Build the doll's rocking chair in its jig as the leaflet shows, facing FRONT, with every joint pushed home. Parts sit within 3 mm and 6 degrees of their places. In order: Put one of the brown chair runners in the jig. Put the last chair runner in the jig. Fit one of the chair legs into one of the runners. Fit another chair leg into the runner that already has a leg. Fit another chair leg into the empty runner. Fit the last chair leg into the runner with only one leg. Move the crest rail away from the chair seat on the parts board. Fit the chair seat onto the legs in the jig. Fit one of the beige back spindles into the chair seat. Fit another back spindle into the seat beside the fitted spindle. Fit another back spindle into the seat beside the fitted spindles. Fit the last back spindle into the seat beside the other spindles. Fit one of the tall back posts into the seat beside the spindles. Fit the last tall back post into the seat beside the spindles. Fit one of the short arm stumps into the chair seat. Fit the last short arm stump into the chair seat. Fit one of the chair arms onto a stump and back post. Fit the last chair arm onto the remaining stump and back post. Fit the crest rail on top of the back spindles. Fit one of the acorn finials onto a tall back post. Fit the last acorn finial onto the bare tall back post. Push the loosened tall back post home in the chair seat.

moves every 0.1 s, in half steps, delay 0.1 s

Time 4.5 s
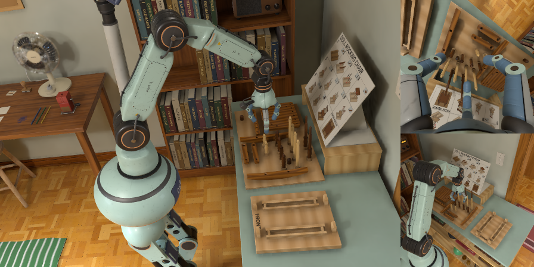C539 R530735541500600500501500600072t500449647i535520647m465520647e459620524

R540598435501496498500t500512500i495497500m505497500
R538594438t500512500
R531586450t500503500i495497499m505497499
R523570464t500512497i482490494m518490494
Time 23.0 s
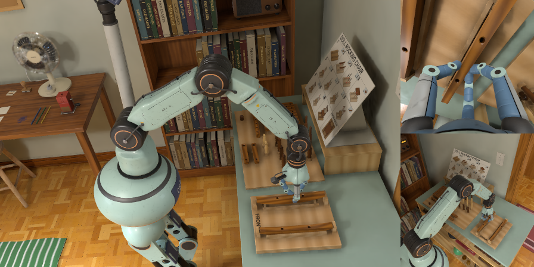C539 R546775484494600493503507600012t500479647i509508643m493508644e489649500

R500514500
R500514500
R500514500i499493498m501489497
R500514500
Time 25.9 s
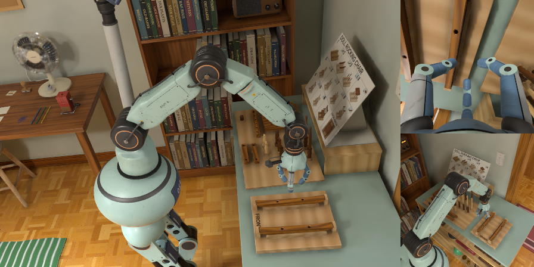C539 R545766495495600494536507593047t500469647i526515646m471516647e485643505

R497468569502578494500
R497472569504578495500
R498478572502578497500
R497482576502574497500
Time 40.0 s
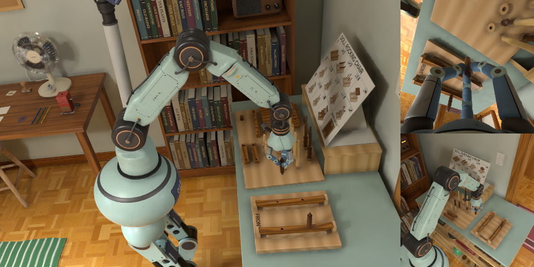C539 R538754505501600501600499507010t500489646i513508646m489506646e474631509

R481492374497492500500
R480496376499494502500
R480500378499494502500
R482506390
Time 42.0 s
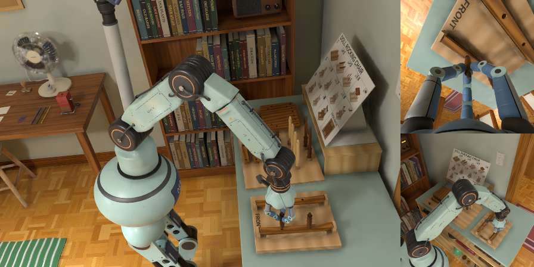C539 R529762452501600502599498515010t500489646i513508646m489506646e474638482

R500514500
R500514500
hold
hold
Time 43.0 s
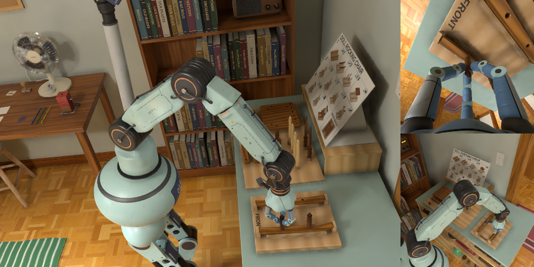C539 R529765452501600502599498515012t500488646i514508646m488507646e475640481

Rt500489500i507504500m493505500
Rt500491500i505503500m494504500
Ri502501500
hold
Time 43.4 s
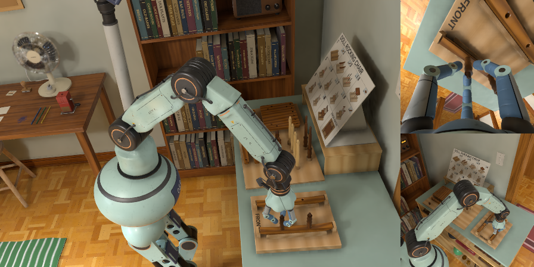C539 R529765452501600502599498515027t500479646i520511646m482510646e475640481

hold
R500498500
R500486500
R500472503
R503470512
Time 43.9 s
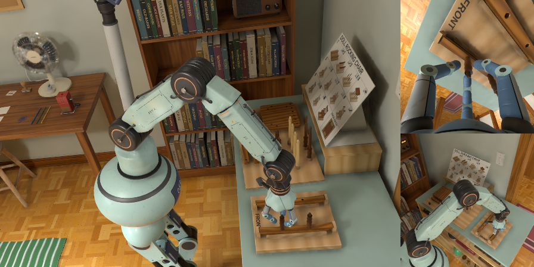C539 R529764452501600502599498515029t500477646i520511646m480511646e475639481

R511474529
R522480557
R530484586500502500500
R533486611499504502500
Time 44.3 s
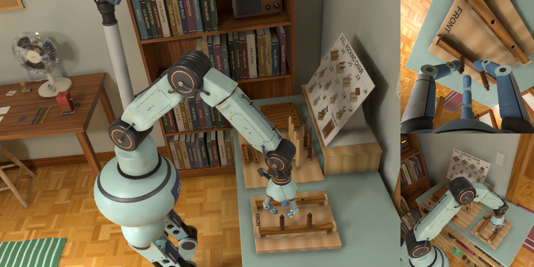C539 R532758459501600502599498515029t500477646i520511646m480511646e474635486

R530490624499506502500
R525494631500506500500
R516494629500506500500
R511494633500508500500
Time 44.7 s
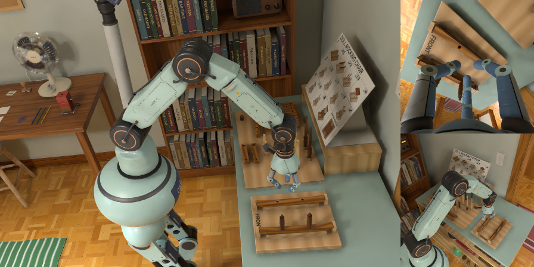C539 R539756485501600501599499511029t500477646i520511646m480511646e476633500

R508494633502508501500
R507496632502506501500
R505496630501506498500
R506498633501506498500
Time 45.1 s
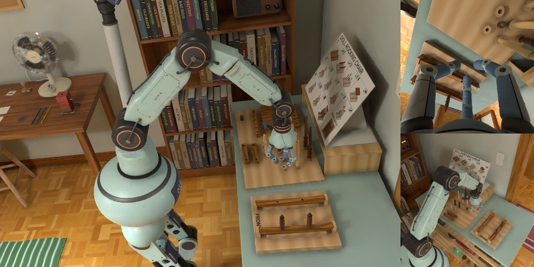C539 R541755515500600500600500506029t500477646i520511646m480511646e476632514

R505500630502504501500
R507506622502502501500
R508510610
R507520586
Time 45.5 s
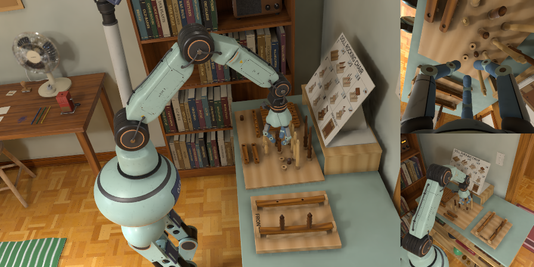C539 R542755543501600500600499502029t500477646i520511646m480511646e477635528

R506528558
R505532529
R503528510
R502516501
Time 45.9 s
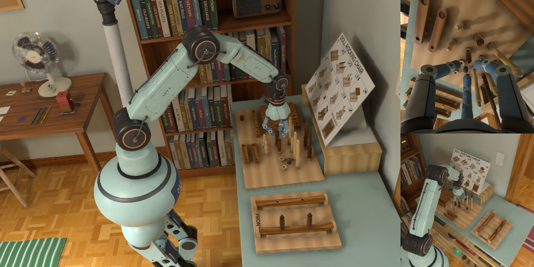C539 R544761557500600500600500502029t500477646i520511646m480511646e480641535

hold
hold
R500510500
R500522500
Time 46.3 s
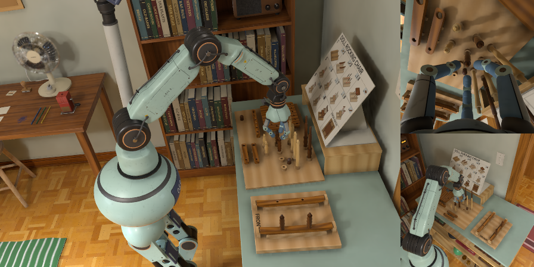C539 R544763558501600500600499502029t500477646i520511646m480511646e481642535

R501530498
R501536498
R500532500
R500522500
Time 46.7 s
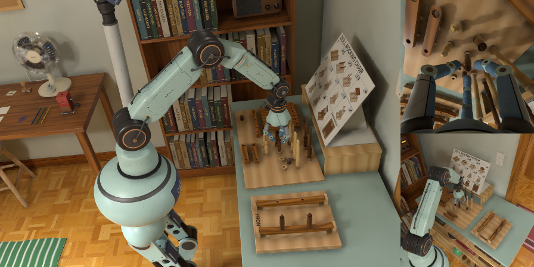C539 R544769557501600501600499502029t500477646i520511646m480511646e484645536

R500512500
hold
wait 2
Rt500504500i496498500m504498500
hold
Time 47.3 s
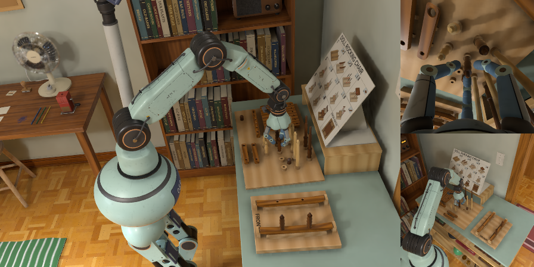C539 R544772557501600501600499502029t500477646i520511646m480511646e485647536

R499500502
Rt500504500i496498500m504498500
Ri496498500m504498500
Rt500504500i496498500
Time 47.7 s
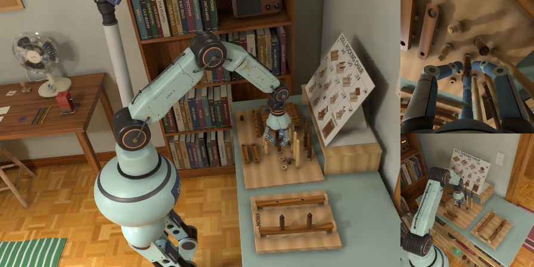C539 R544772558501600501600499502021t500482646i516509646m484509646e485647536

Rt500504500i496498500m504498500
Ri496498500m504498500
Rt500499500i499499500m501499500
Rt500504498i493496496m506496496
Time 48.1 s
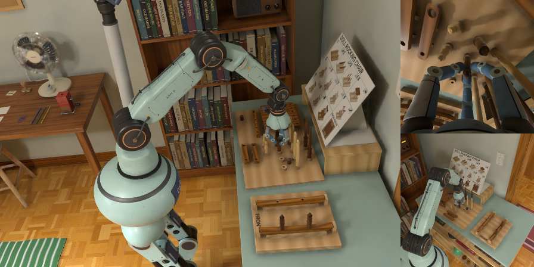C539 R544772558501600501600499502013t500485646i513508647m487508647e485647536

Rt500509495i487492492m512493492
Rt500513494i484491490m516491490
R500490500t500512494m515492491
R498472499i486492491m514492492
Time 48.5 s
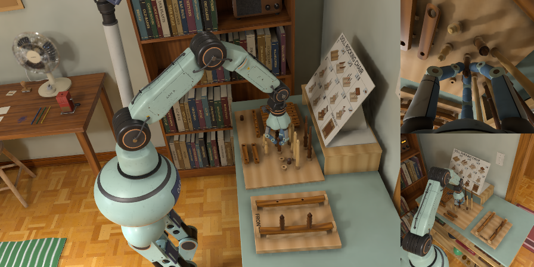C539 R544772558501600501600499502011t500486646i511506646m489507646e485647536

R499458494i486491491
R500454490
R502454471
R504458440500498500500
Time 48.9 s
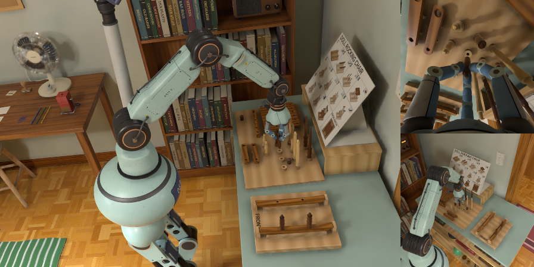C539 R544764556501600501600499502010t500486646i511506646m489507646e482642535

R509466406500496500500
R516472381500494500500
R519476371500492500500
R517480367499490502500
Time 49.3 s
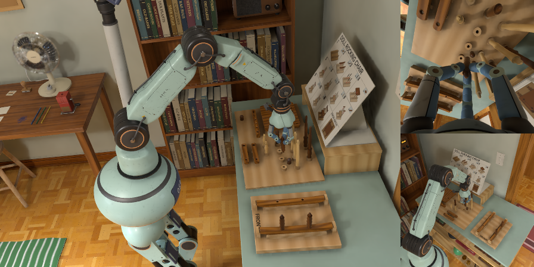C539 R546756537501600501600499505010t500486646i511506646m489507646e479637524

R518482365499490502500
R520486366500492500500
R520490369498494499500
R517498377498494499500
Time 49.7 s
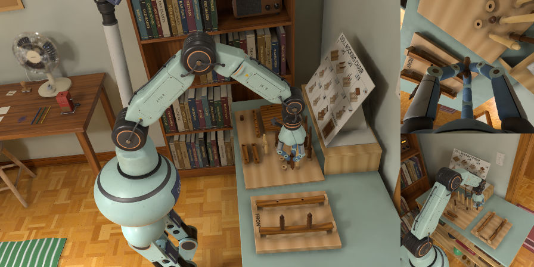C539 R550752508501600502599499512010t500486646i511506646m489507646e480636510

R514510397
R509522423
R504528452
R502530478
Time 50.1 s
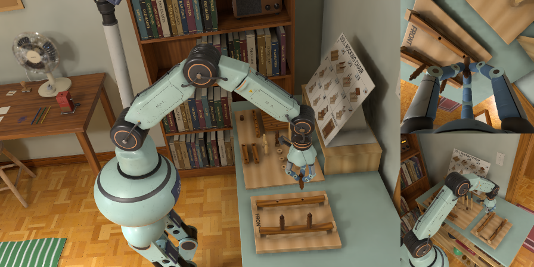C539 R552754485501600502599499515010t500486646i511506646m489507646e482640499

R501524496
hold
hold
Rm513491492
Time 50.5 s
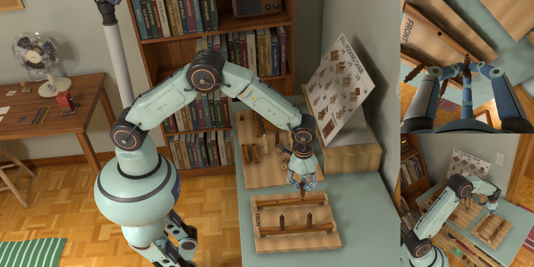C539 R553759482501600501599499515010t500486646i511506646m489507646e484643497

hold
R502506501499500502500
R503514502498500506500
R505518504499500507500
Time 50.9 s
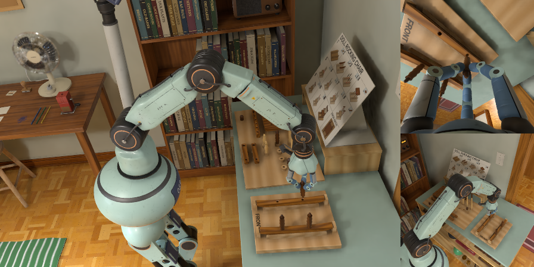C539 R553759482501600501599499515010t500486646i511506646m488506646e484643497

R503518502
R500514500
R498514499
R498514499
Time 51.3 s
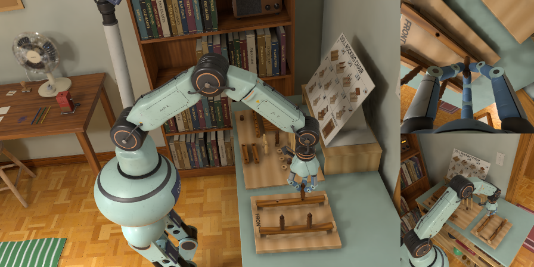C539 R553763482498600501599502515010t500486646i511506646m488506646e487647497

R500514500
R500510500
hold
R500502500t500512494i487491492
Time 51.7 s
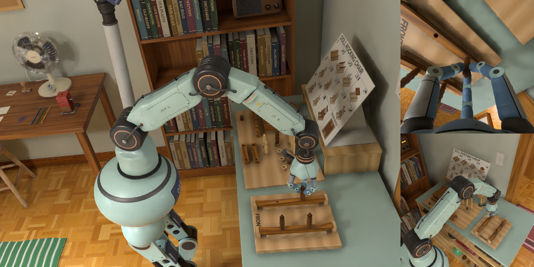C539 R553765482498600501599502515010t500486646i511506646m488506646e488648497

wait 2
Rt500506497i493495496m507495496
Rt500499500i499500500m501500500
Rt500498500i502501500m498501500
Rt500496500i504502500m496502500
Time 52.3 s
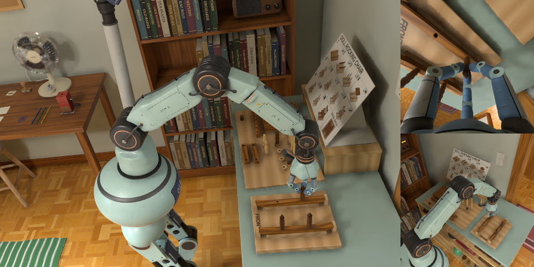C539 R553765482498600501599502515011t500485646i511507646m488507646e488648497

Rt500494500i507504500m494504500
Rt500493500i507504500m493504500
Rt500496501m495503501
Rm498501501
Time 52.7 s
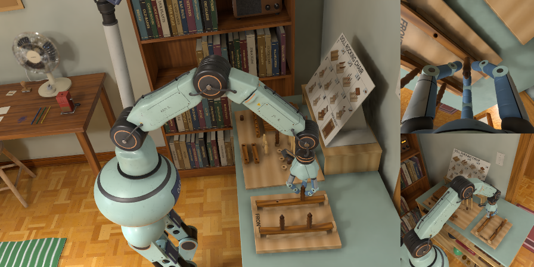C539 R553766482498600501599502515024t500479646i517510646m483510646e488648497

hold
hold
R500490500
R500476500
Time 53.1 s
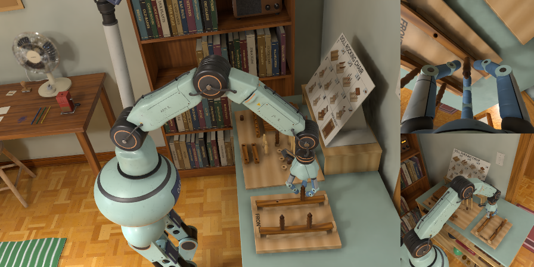C539 R553766482498600501599502515029t500478647i520511646m481511647e488648497

R499462504
R499456514
R498456539
R499458570500502500500
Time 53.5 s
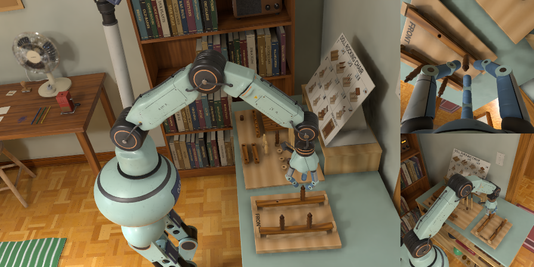C539 R553757485498600501599502515029t500478647i520511646m481511647e485644498

R495466598500504500500
R489476618500504500500
R485486627500506500500
R482494631500508500500
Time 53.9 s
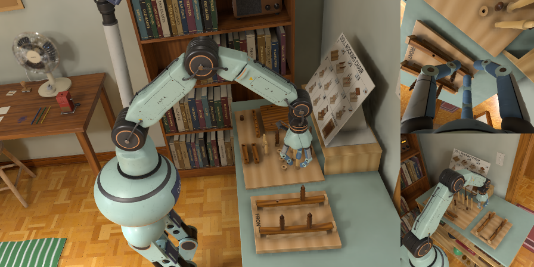C539 R552751507498600500599502512029t500478647i520511646m481511647e481638509

R482500628501508498500
R482502631501508498500
R481506629501508498500
R481510629501506498500
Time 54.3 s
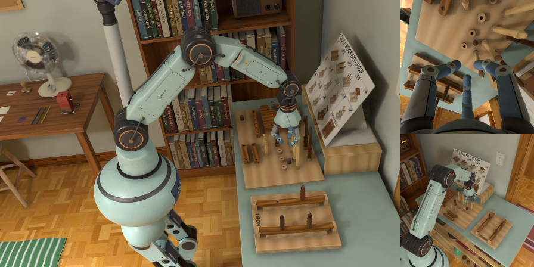C539 R548750536499600500600501506029t500478647i520511646m481511647e479636522

R483514621501504498500
R486522610501504498500
R489530593
R493536568
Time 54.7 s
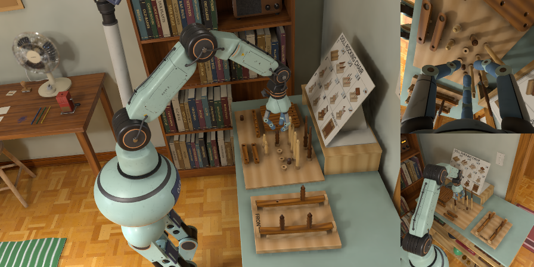C539 R544755562501600499600499502029t500478647i520511646m481511647e478639535

R497536540
R498532516
R499522504
hold
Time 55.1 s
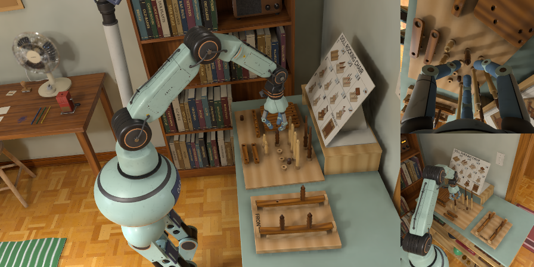C539 R544762570500600500600500502029t500478647i520511646m481511647e481644542

R500502500
hold
hold
R501510498
R501520498502502501500
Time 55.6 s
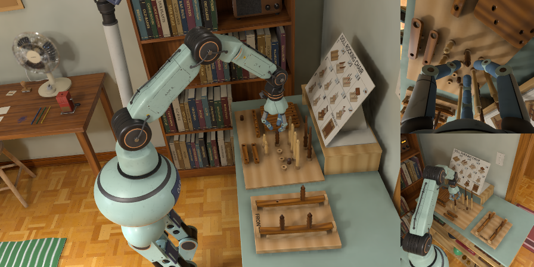C539 R544763570501600500600499502029t500478647i520511646m481511647e481645542

R500530500
R500536500
R500532500
R500524500
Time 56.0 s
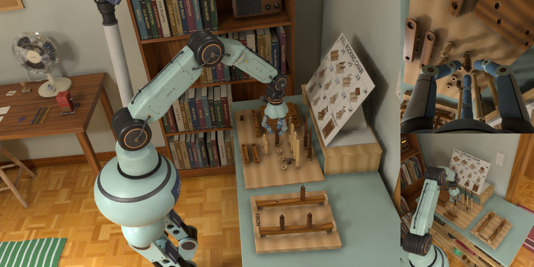C539 R544769570500600501600500501029t500478647i520511646m481511647e483648542

R500512500
hold
hold
Rt500506500i497498501m505497500
hold
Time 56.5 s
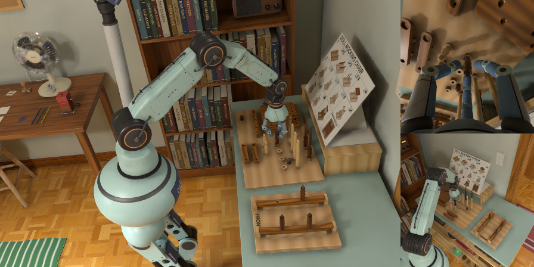C539 R544772570500600501600500501029t500478647i520511646m481511647e484650543

Rt500506500i496498501m505497500
Rt500506500i495497500m505497500
Rt500506500i495497500m505497500
Rt500506500i494497500m505497500
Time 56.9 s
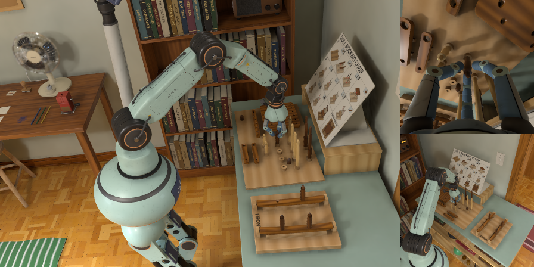C539 R544772570500600501600500501017t500484647i516509647m486508647e484650543

Rt500501499i498499499m502499499
Rt500505496i492495495m508496495
Rt500510494i486492491m514492491
Rt500514493i482490489m518490489
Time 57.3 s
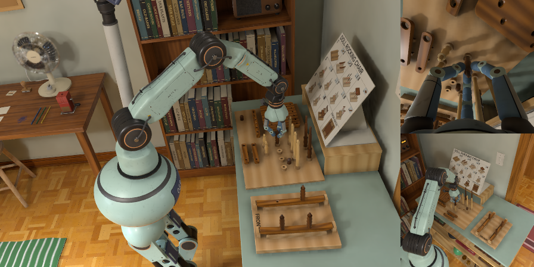C539 R544772570500600501600500501012t500487647i514508647m488507647e484650543

R500498500i483491490m517491490
R500482500t500512494
R500466500i483490490
R498456496
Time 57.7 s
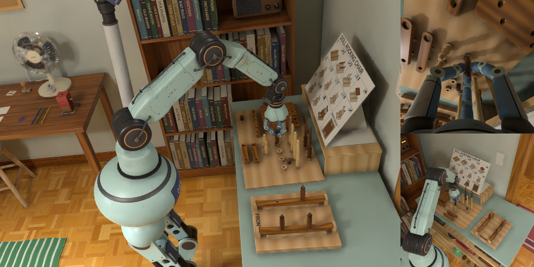C539 R544770570500600501600500501010t500489646i513508646m489506646e484649543

R497454485
R495456458
R491460427
R486466398500498500500
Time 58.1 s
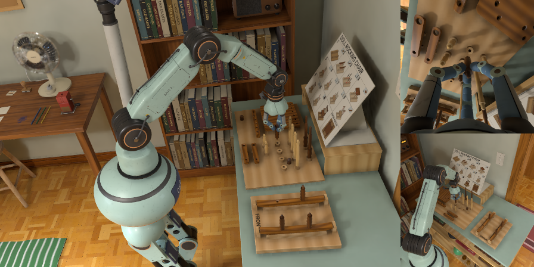C539 R543761566500600501600500501010t500489646i513508646m489506646e480642539

R481474377500496500500
R480482368499494502500
R480486366499494502500
R480490366499492502500
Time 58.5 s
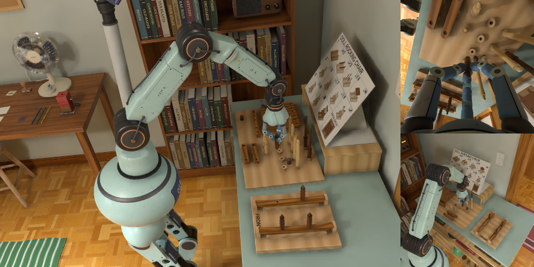C539 R539754540501600501600499504010t500489646i513508646m489506646e475633525

R480492366497490500500
R482496367497490500500
R482500367497492500500
R483506378499494502500
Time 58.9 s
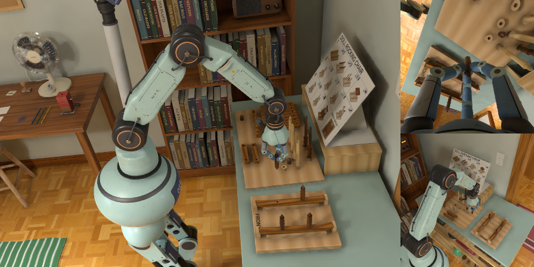C539 R534753510500600501599499511010t500489646i513508646m489506646e472628511

R485510392500494500500
R489514416m517493490
R491518443497498500500
R496524472
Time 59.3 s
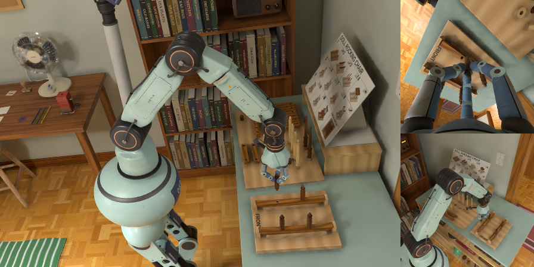C539 R531754487501600502599499515010t500489646i513508646m489506646e471629500

R500524490
R501516498
hold
hold
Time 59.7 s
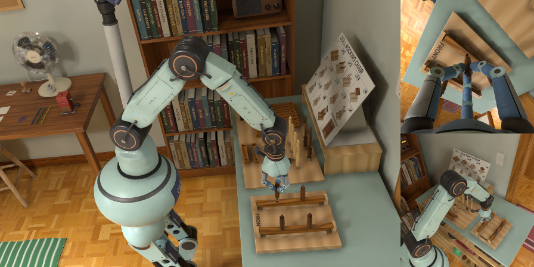C539 R530759483500600501599500515010t500489646i513508647m489506646e473631498

hold
R498506499501500498500
R498514499
R498516499501500498500
